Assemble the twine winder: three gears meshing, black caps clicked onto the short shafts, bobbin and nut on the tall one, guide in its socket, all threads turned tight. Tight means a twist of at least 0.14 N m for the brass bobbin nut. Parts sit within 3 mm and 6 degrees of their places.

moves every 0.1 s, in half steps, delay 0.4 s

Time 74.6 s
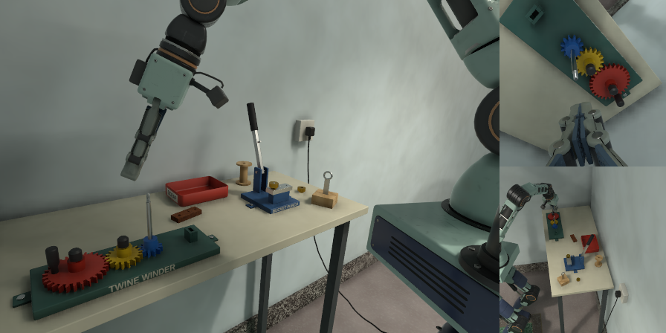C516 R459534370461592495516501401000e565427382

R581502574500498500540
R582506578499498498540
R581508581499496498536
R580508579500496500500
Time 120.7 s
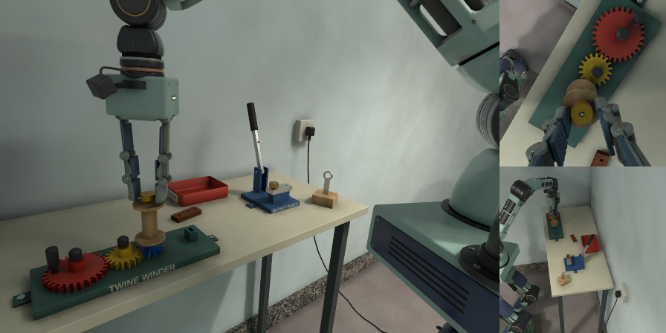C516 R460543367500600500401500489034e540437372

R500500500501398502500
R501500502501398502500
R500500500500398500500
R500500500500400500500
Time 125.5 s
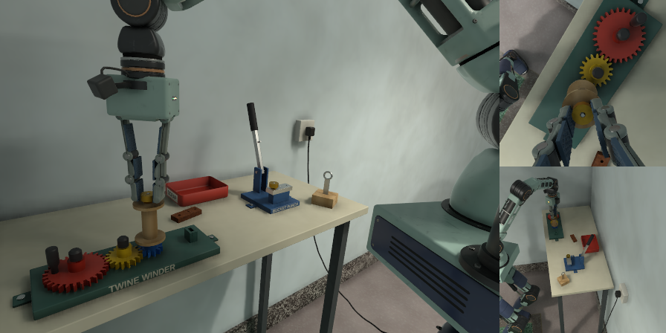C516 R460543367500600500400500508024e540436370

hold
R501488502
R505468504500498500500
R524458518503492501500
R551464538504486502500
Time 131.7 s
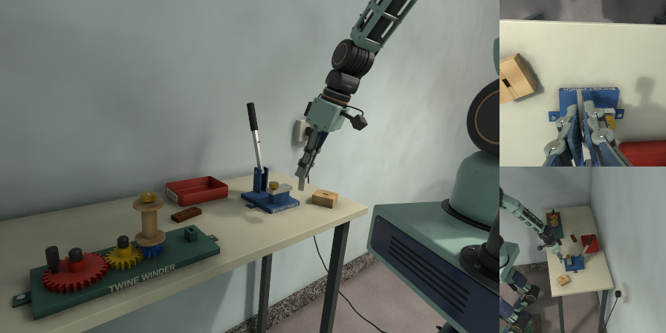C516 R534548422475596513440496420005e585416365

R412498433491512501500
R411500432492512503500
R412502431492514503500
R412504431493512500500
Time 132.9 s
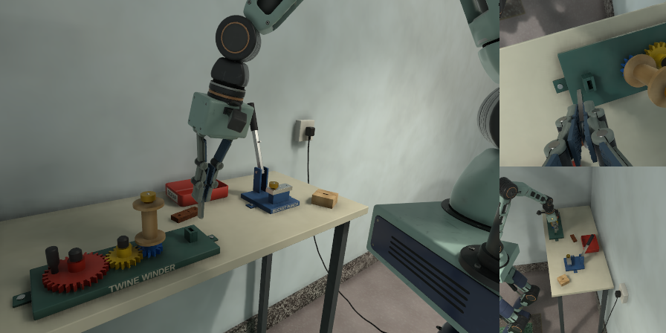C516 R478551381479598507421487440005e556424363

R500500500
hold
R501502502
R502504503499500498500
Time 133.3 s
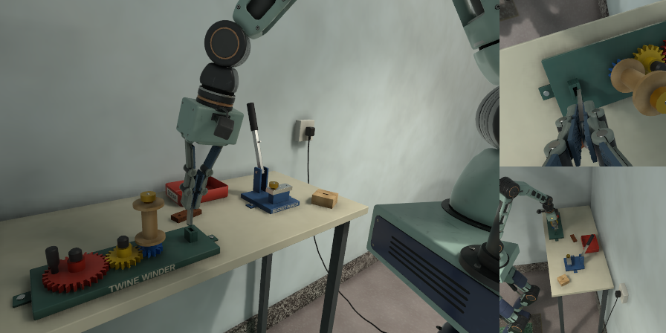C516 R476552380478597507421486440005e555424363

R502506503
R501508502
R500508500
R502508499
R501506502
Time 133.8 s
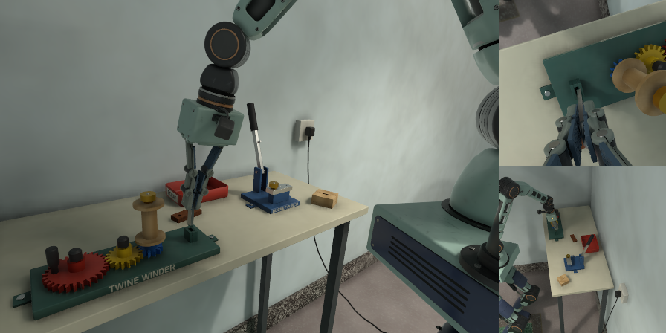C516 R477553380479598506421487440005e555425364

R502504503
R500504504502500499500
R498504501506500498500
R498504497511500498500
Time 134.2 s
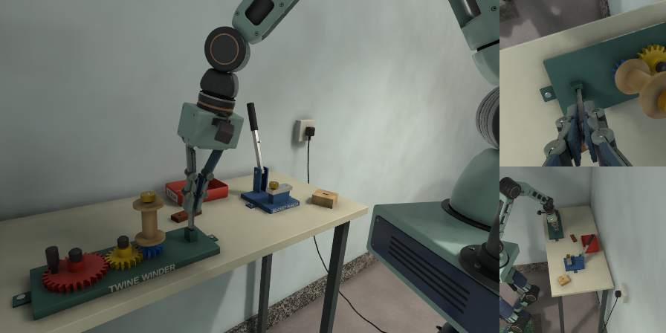C516 R477554380479598506421487440005e554425364

R500504493515500497500
R500502493518500498500
R499504491516500499500
R502506492513500499500
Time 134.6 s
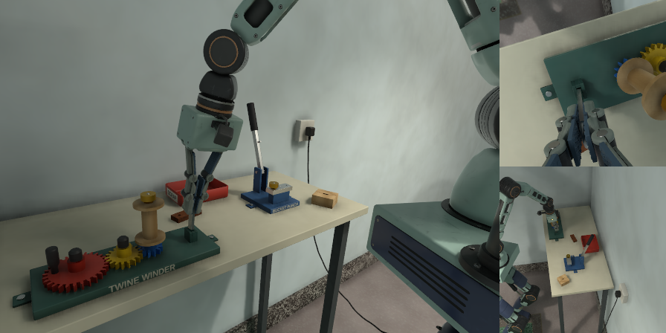C516 R477555380480597510421490440005e552426362

R500508493512500500500
R501508494507500500500
R501508497e493504500
R500510500e494504509
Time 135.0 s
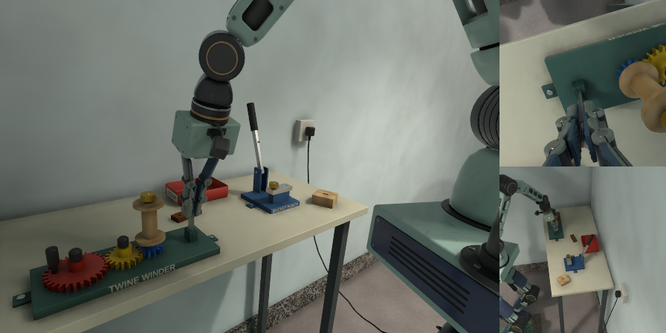C516 R476556379481596522421498439005e550426354

R500512500
R499510498
R502508499
R502506499
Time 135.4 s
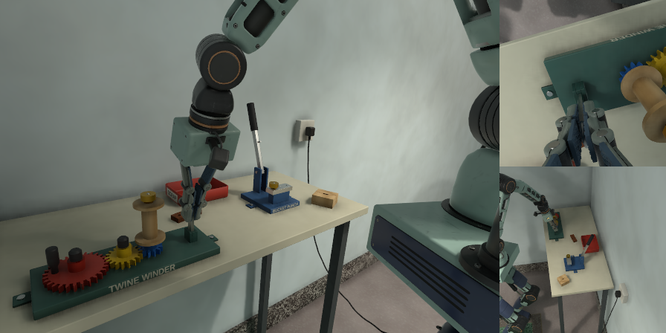C516 R476558378481595525421500439005e548427352

hold
hold
R500502500499500498514
hold
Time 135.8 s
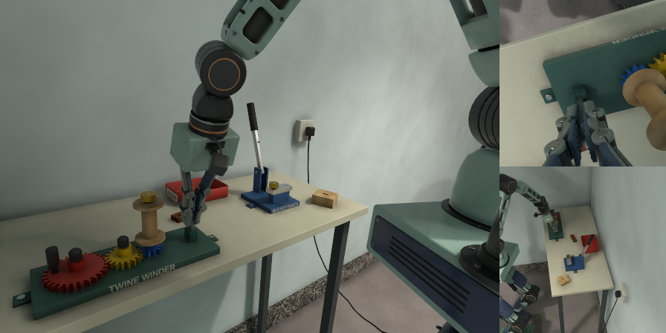C516 R476560378481595525421500439005e547427352

R500502500
hold
hold
Re502500518
Re503502531
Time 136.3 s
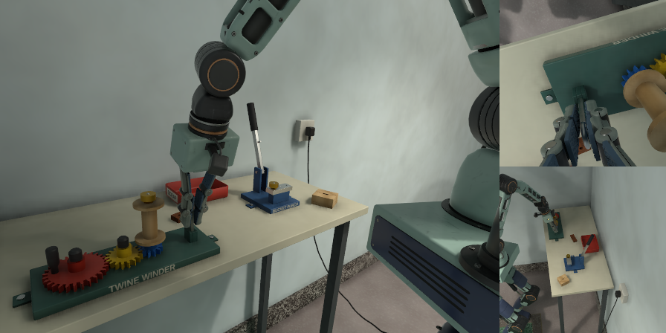C516 R476560378482595525421501439020e547428352

Re505502533
Re505502533
Re504504536
R502482499
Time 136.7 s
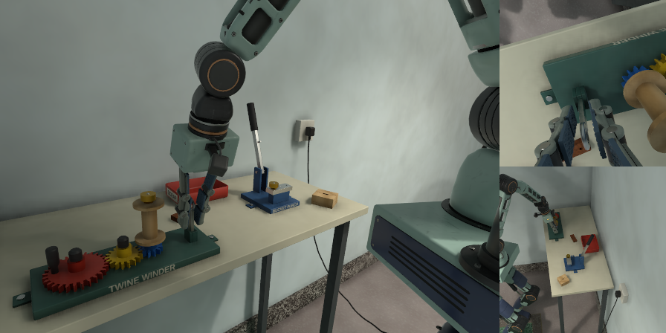C516 R476560378482595525421500439020e547428356

R500452500e533484510
R503422498e550472501
R511404498e564466492
R528406492
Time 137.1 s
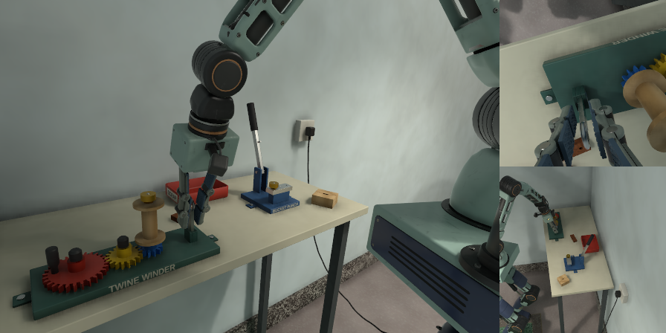C516 R476560378482595525421501439020e549428362

R551422486
R547450488
R524478494
Re503500505
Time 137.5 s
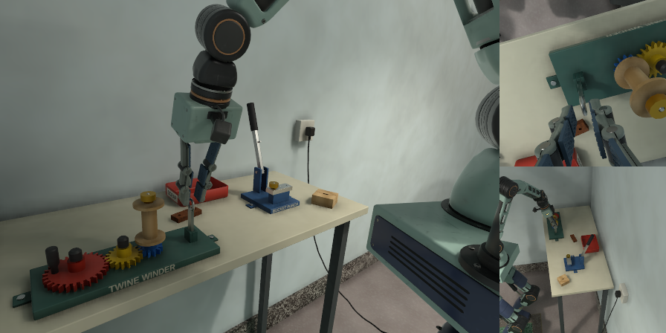C516 R478542378481595525421500439020e562421360

R500502500502500499540
R515502497500500500540
R528502492500500500540
R522502493500500500540
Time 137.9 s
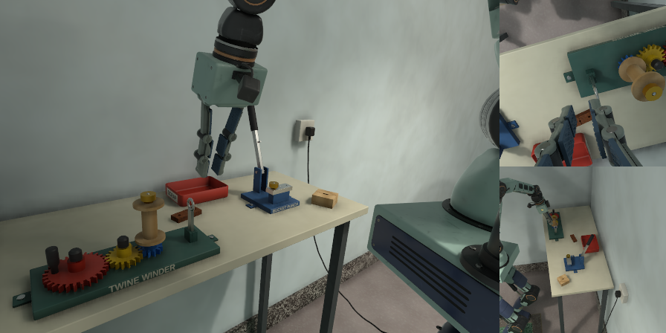C516 R486533376481595525421500439020e571417356

R508500497500500500529
hold
hold
hold
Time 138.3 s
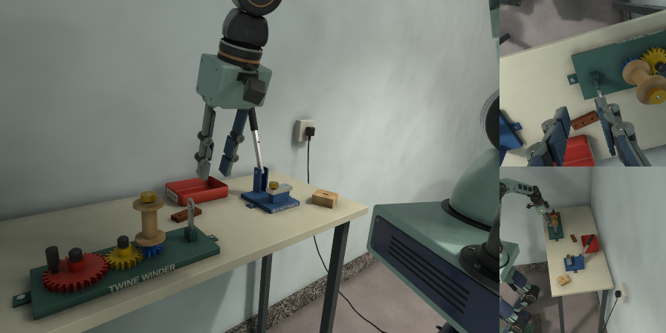C516 R489534375481595525421501439048e574416355

hold
hold
hold
hold
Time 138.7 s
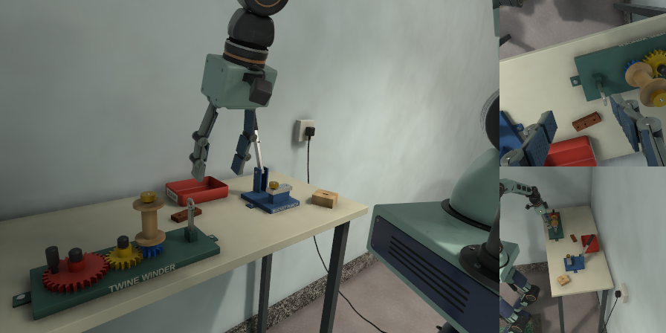C516 R490534375481595525421501439070e574416355

hold
hold
hold
hold
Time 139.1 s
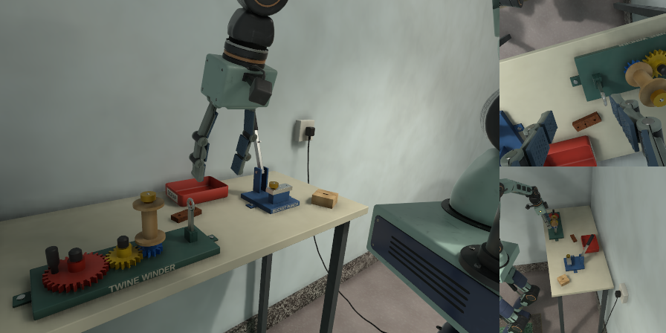C516 R490534375481595525421501439070e574416355

hold
hold
hold
hold
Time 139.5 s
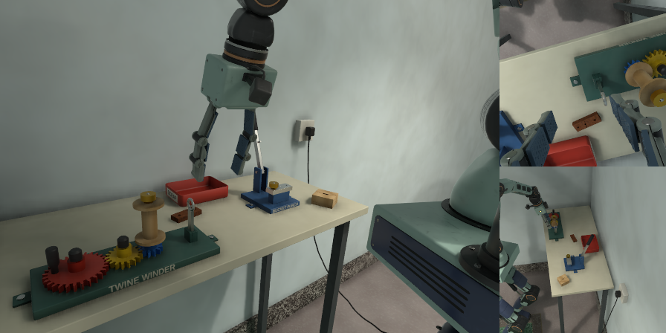C516 R490534375481595525421501439070e574416355

done
